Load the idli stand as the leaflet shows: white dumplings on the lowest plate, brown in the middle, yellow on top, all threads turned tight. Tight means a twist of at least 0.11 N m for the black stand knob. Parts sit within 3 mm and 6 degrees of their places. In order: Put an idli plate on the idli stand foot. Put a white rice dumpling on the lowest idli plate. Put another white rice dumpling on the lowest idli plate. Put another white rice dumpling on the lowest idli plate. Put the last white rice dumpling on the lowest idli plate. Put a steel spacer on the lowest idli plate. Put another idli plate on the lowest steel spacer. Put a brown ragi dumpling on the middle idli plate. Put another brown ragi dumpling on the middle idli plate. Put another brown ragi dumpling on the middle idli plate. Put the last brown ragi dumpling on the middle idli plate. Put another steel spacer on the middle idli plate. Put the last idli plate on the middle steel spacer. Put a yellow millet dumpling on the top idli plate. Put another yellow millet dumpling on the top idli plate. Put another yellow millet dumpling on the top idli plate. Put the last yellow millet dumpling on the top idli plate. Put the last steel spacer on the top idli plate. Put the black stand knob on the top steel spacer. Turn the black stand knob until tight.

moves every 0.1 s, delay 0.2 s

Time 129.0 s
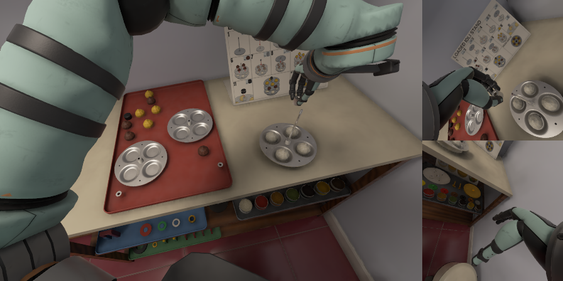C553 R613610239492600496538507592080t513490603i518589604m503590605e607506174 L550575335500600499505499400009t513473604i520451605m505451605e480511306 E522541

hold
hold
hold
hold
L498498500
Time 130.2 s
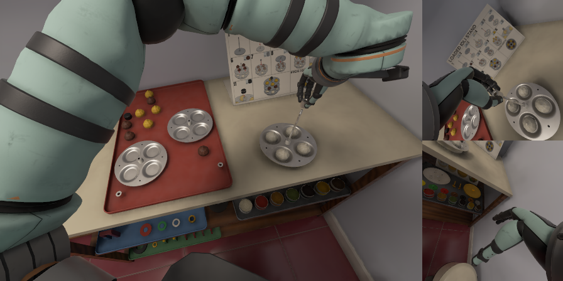C553 R613610239492600496538507592080t513490603i518589604m503590605e607506174 L552577335501600499503499400009t513473604i520451605m505451605e480512306 E522541

L498506499
L499506499
L499506499
hold
L498500500
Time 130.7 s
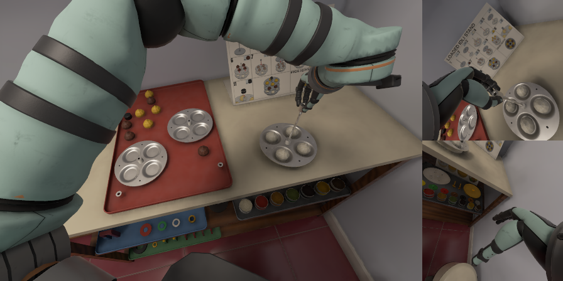C553 R613610239492600496538507592080t513490603i518589604m503590605e607506174 L552581335502600500503500400009t512473604i520451605m505450605e480514307 E522541

hold
hold
L498506499501500498500
L498514499501500495500
L497515500500500491500
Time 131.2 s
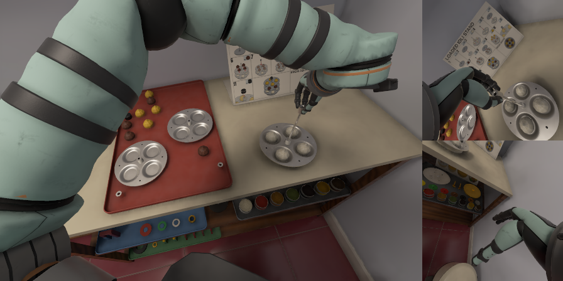C553 R613610239492600496538507592080t513490603i518589604m503590605e607506174 L552582335502600500503500400009t512473604i520452605m505451605e480515308 E522541

L496512500500500488500
L496510500500500487500
L496511499500500486500
L496512500501500486500
L496513500500500487500
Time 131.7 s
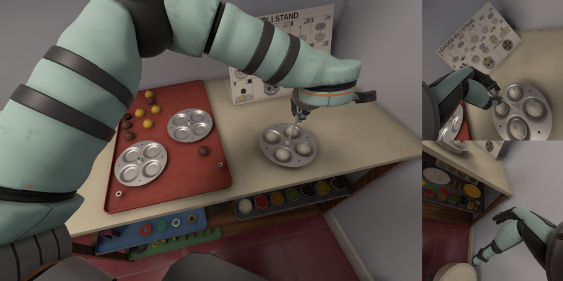C553 R613610239492600496538507592080t513490603i518589604m503590605e607506174 L552590335522598501503500400009t512473604i520452605m505451605e472521314 E522541

L497519499500500491500
L498526499500500494500
L498530500
L498530500t501493498
L498524499
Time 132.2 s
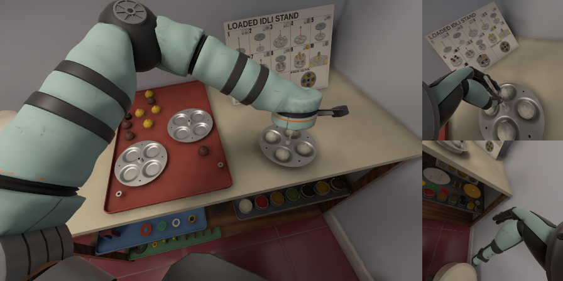C553 R613610239492600496538507592080t513490603i518589604m503590605e607506174 L552601335539592501503500400009t512473604i520451605m505451605e468530318 E522541

L498516499t501495499i499503499
L498508500t500498500i500501500m500501500
Lt499501500i500499500m500499500
Lt499501500i500499500m500498500
Lt499502500i500498500m500497500
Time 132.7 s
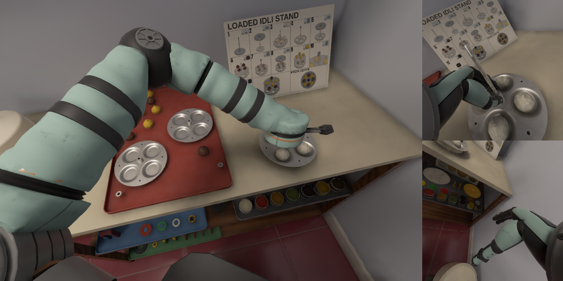C553 R613610239492600496538507592080t513490603i518589604m503590605e607506174 L552611335539592501503500400010t513474605i521451606m505451605e470536319 E522541

Lt500502500i500498500m500497500
Lt500505500i500493500m500493500
L499498499i500493500
Lt500503500
hold
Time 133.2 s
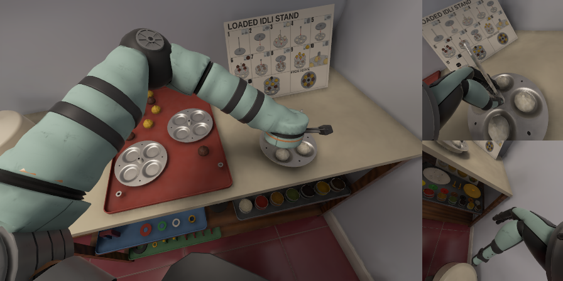C553 R613610239492600496538507592080t513490603i518589604m503590605e607506174 L551611335539592501503500400017t512477605i521447606m505447605e470536319 E522541

Li499499500
hold
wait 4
L499497500
hold
L499498499
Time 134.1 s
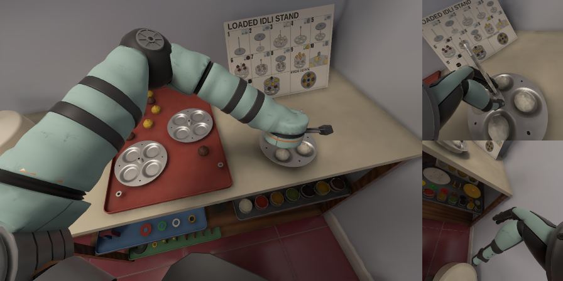C553 R613610239492600496538507592080t513490603i518589604m503590605e607506174 L552611335539592501503500400025t512480605i520442606m505442605e470536319 E522541

hold
hold
L494488499
L489478500t501502500i500498500m500498500
L480473502500500501500
L471473506500499502500m500498500
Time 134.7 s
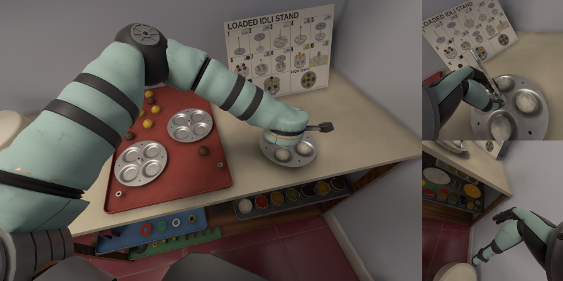C553 R613610239492600496538507592080t513490603i518589604m503590605e607506174 L549606335539592501503500400026t512480605i520441606m505442605e467532319 E522541

L460483512500499504500
L450496517500499507500
L447504520499498508500
L446507521499498509500
L446506521499498509500
